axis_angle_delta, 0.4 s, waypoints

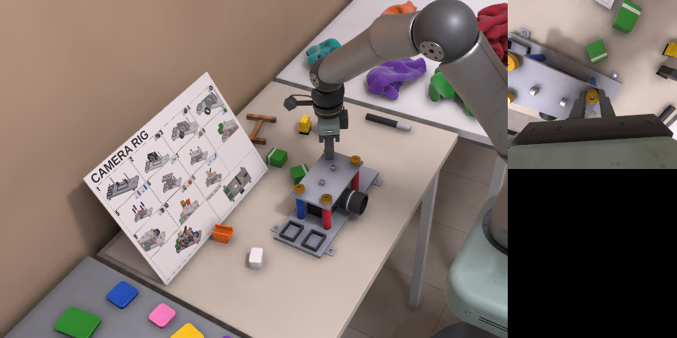R 505 -5 109, 0 0 -100, 51 -86 0, 23. Base. Camera -24 941 1063, 47 -57 -68, -83 -55 -10

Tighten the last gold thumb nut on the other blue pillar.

position: 0.1 0.0 0.0; rotation: 0.18 -0.27 -0.94 0.9; gripper: 3.8
